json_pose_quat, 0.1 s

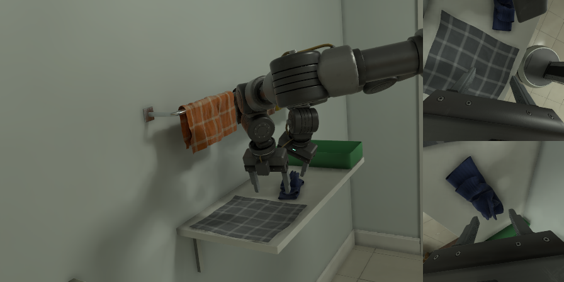R 635 11 899, 41 -39 -82, 91 6 42, 66. L 598 228 911, 6 -33 -94, -98 -19 0, 76. Base. Camera 41 1253 1339, 57 -79 -23, -82 -56 -12
{"right": {"position": [0.635, 0.011, 0.899], "rotation": [0.296, 0.686, 0.664, 0.009], "gripper": 0.066}, "left": {"position": [0.598, 0.228, 0.911], "rotation": [0.109, 0.760, -0.628, 0.128], "gripper": 0.076}, "base": [0.000, 0.000, 0.000]}

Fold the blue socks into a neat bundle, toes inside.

{"right": {"position": [0.636, 0.003, 0.898], "rotation": [0.270, 0.690, 0.671, 0.016], "gripper": 0.063}}
